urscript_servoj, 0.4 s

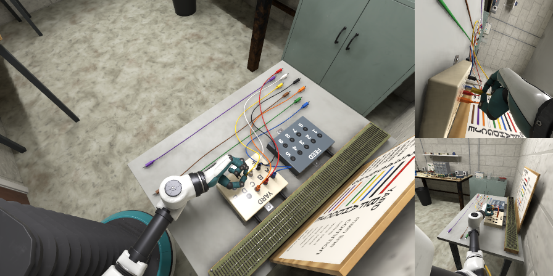R joints 4 16 80 -70 -37 19, 508 -465 89, 21 -93 -29, 97 17 17, 0, tips 17 38 106, 19 53 108, 6 46 62, -10 43 56, -22 42 51. Torso joints 428. Base. Camera 292 -471 694, 40 25 -88, 45 -89 -5
servoj([0.0613, 0.2874, 1.3917, -1.2156, -0.6483, 0.3358])
rq_move(255)
set_thumb([0.017, 0.038, 0.106])
set_index([0.019, 0.053, 0.108])
set_middle([0.006, 0.046, 0.062])
set_ring([-0.010, 0.043, 0.056])
set_little([-0.022, 0.042, 0.051])
set_torso([0.428])
set_base([0.000, 0.000, 0.0000])

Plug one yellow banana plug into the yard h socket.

servoj([0.0591, 0.2863, 1.3899, -1.2205, -0.6529, 0.3425])
set_thumb([0.018, 0.044, 0.103])
set_index([0.020, 0.048, 0.105])
set_ring([-0.010, 0.044, 0.055])
set_little([-0.021, 0.042, 0.051])
